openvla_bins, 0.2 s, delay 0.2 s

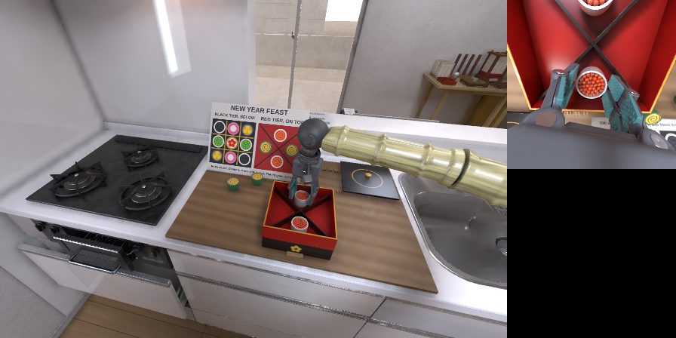R 166 85 768, 1 79 61, -89 -28 37, 53. Base. Camera 651, 0 -79 -61

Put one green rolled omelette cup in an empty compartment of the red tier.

128 123 124 128 128 128 121 128 128 128
